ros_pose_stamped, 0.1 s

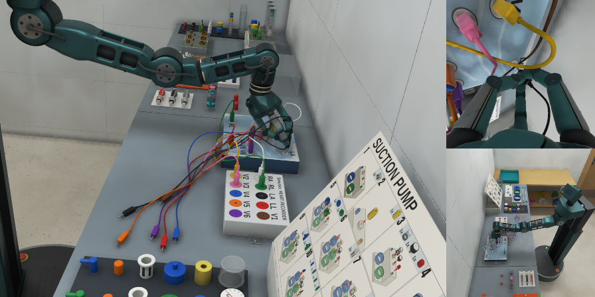R 730 -154 87, 51 -33 -79, 66 -45 61, 1, tips 0 1 149, 10 6 153, -12 7 152. Base. Camera 242 -1289 705, 23 85 -48, 97 -22 9
pose: {position: {x: 0.7301, y: -0.1538, z: 0.0870}, orientation: {x: 0.836, y: 0.445, z: 0.157, w: 0.279}}
gripper: {position: 0.0014}
thumb: {thumb_x: 0.0000, thumb_y: 0.0012, thumb_z: 0.1493}
index: {index_x: 0.0105, index_y: 0.0060, index_z: 0.1528}
middle: {middle_x: -0.0118, middle_y: 0.0068, middle_z: 0.1523}
base: {forward: 0.0000, left: 0.0000, turn_left: 0.000}

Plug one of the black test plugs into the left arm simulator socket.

pose: {position: {x: 0.7291, y: -0.1512, z: 0.0869}, orientation: {x: 0.836, y: 0.445, z: 0.157, w: 0.279}}
gripper: {position: 0.0271}
thumb: {thumb_x: 0.0000, thumb_y: 0.0194, thumb_z: 0.1361}
index: {index_x: -0.0204, index_y: -0.0117, index_z: 0.1280}
middle: {middle_x: 0.0183, middle_y: -0.0104, middle_z: 0.1289}
